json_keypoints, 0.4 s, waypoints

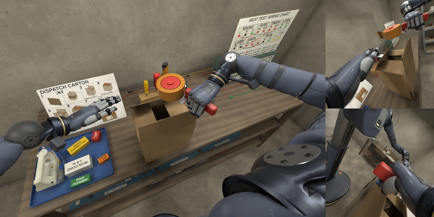R 348 -299 370, -8 31 -95, -23 92 32, 0, tips 17 58 103, 20 35 75, 5 33 75, -7 25 71, -18 27 73. L 488 -9 347, -2 -49 -87, -53 74 -41, 30, tips 55 -104 75, 27 -143 97, 4 -153 102, -18 -145 97, -40 -123 85. Base. Head -28 48. Camera 118 -39 781, 59 -31 -74, -47 -88 0
{"right": {"points": [357.8, -336.1, 483.9, 350.7, -308.1, 367.0, 346.1, -289.7, 373.4], "thumb": [16.5, 58.5, 102.8], "index": [20.1, 35.3, 74.8], "middle": [4.9, 33.4, 74.9], "ring": [-7.5, 25.3, 71.2], "little": [-18.2, 27.0, 72.8]}, "left": {"points": [490.4, 49.8, 451.1, 474.6, 9.2, 336.6, 501.0, -27.6, 356.7], "thumb": [55.4, -103.8, 74.7], "index": [26.7, -143.5, 96.8], "middle": [4.3, -153.2, 102.0], "ring": [-17.6, -144.7, 97.3], "little": [-40.0, -123.1, 84.9]}, "base": [0.0, 0.0, 0.000], "head": [-0.489, 0.834]}

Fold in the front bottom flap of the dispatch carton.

{"right": {"points": [358.6, -335.0, 485.0, 353.3, -306.7, 368.1, 348.5, -288.3, 374.5], "thumb": [22.0, 80.0, 83.0], "index": [19.5, 34.6, 69.8], "middle": [4.7, 32.7, 72.8], "ring": [-8.2, 24.9, 68.1], "little": [-15.2, 25.6, 64.2]}, "left": {"points": [492.4, 51.4, 450.3, 476.7, 10.5, 335.9, 502.9, -25.9, 355.8], "thumb": [55.4, -104.2, 75.0], "index": [26.8, -143.3, 96.9], "middle": [4.2, -153.2, 102.1], "ring": [-17.5, -144.8, 97.6], "little": [-40.1, -123.3, 84.7]}, "base": [-0.2, 0.0, 0.001]}
